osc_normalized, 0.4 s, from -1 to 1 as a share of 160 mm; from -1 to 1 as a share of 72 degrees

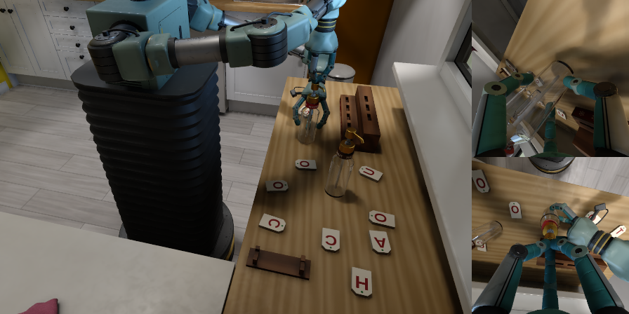R 531 92 243, 1 0 -100, 33 95 0, 0, tips 0 -7 147, 6 4 147, -7 4 147. L 531 107 57, -4 -69 -72, 3 72 -69, 59, tips 0 32 145, 34 -19 146, -36 -20 146. Base. Camera 513 -875 701, -19 74 -64, 97 24 0

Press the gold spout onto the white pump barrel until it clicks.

[0.001, 0.000, -0.060, 0.000, 0.000, 0.000, 1.00, 0.000, 0.070, -0.039, -0.085, -0.043, -0.059, 0.080, -0.043, -0.061, -0.002, 0.001, 0.001, 0.000, 0.000, 0.000, 0.39, 0.000, 0.000, 0.000, 0.000, 0.000, 0.000, 0.000, 0.000, 0.000, 0.000, 0.000, 0.000]
